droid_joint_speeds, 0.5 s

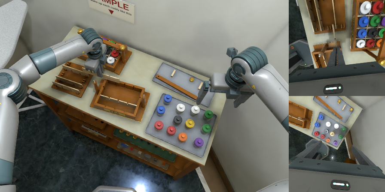R joints 132 60 -114 103 -68 98 -140, 537 -409 321, 0 0 -100, 0 -100 0, 128. L joints 94 15 -100 64 -83 84 -56, 744 85 108, 0 0 -100, 97 -25 0, 3. Torso joints 659. Base. Camera 175 -137 1087, 43 0 -90, 7 -100 3

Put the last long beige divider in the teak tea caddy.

[0.00, 0.00, 0.00, 0.00, 0.00, 0.00, 0.00, 0.00, 0.00, -0.19, 0.01, 0.22, -0.02, -0.02, 0.44, 1.00, 0.000, 0.000, 0.000, 0.000]
